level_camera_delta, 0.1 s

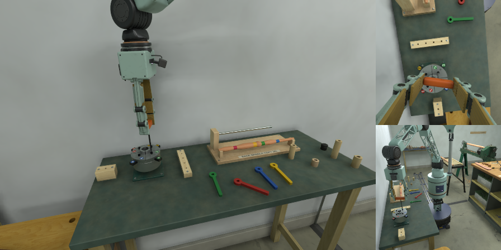R -156 247 594, -1 100 0, -5 0 -100, 73. Base. Camera 1325, -2 40 92, 100 4 0

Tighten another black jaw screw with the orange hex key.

R500502500500460499491 B500500500
